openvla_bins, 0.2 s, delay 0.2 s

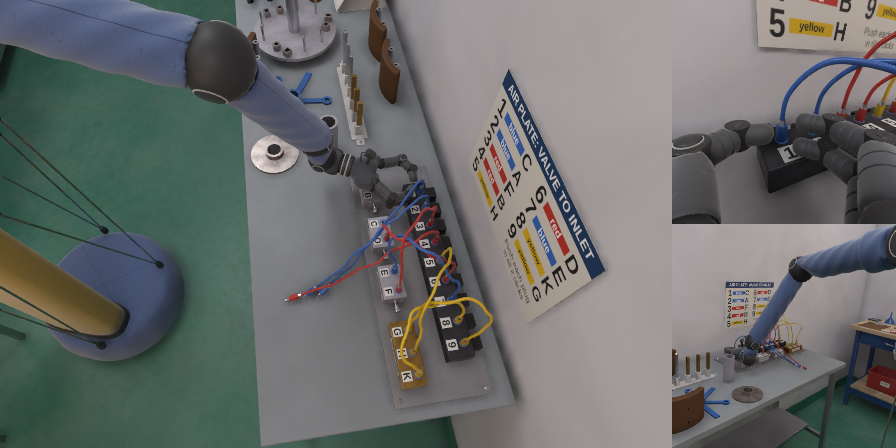R 214 -104 1150, 96 29 -2, -27 86 -43, 21, tips 0 -23 159, 15 21 160, -15 21 160. Base. Camera 1041, -1 -47 -88

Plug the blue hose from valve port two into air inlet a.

113 121 123 133 117 134 34 128 128 128 128 128 128 128 128 128 128 128 128
